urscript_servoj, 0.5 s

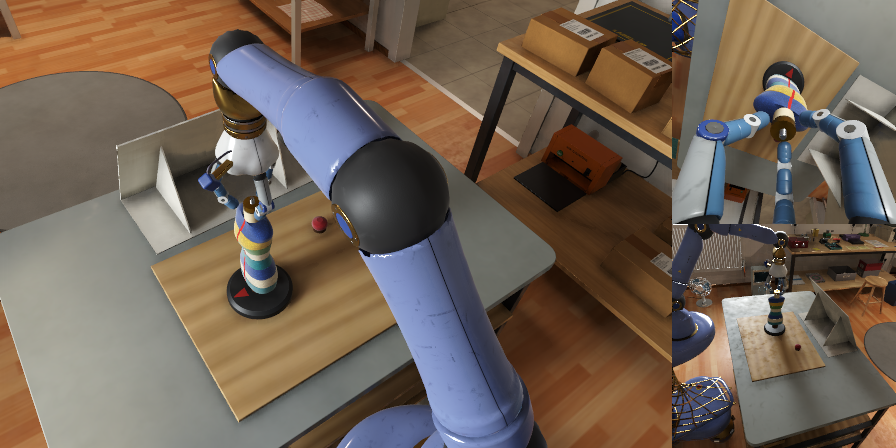R joints -7 28 -30 81 14 75 -4, 543 -117 266, 0 0 -100, 94 -34 0, 40, tips 0 -28 146, 25 14 147, -24 14 146. Torso joints 502. Base. Camera 115 278 861, 37 -56 -74, -79 -61 6
servoj([-0.1263, 0.4834, -0.5321, 1.4114, 0.2490, 1.3110, -0.0677])
rq_move(184)
set_thumb([0.000, -0.028, 0.146])
set_index([0.025, 0.014, 0.147])
set_middle([-0.024, 0.014, 0.146])
set_torso([0.502])
set_base([0.000, 0.000, 0.0000])

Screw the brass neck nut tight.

servoj([0.0428, 0.4531, -0.2811, 1.4063, 0.1288, 1.3011, -1.1617])
set_index([0.025, 0.014, 0.146])
set_middle([-0.023, 0.014, 0.146])
set_base([0.000, 0.000, 0.0001])
